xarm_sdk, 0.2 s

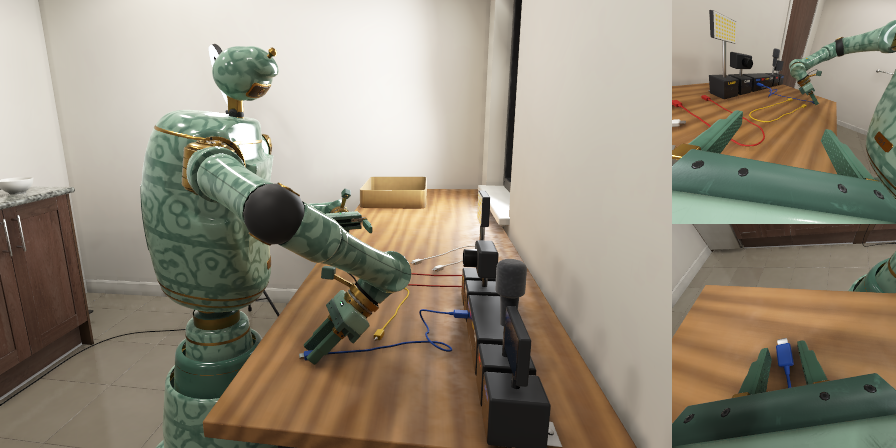R 295 -374 16, -71 -14 -69, -20 98 1, 38. L 380 155 116, 22 -97 -7, -98 -22 0, 110. Base. Camera 363 -1189 468, -2 97 -24, 100 1 -3
right.set_servo_cartesian([295.1, -374.4, 15.6, 179.5, -46.0, -168.0])
right.set_gripper_position(293)
left.set_servo_cartesian([380.1, 155.1, 115.5, -178.2, -85.7, -79.0])
left.set_gripper_position(850)
base.move(0.0, 0.0, 0.0)

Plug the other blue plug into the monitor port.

right.set_servo_cartesian([295.4, -374.6, 15.3, 179.2, -45.6, -168.8])
right.set_gripper_position(177)
left.set_servo_cartesian([380.5, 154.6, 115.6, -178.0, -85.7, -79.2])
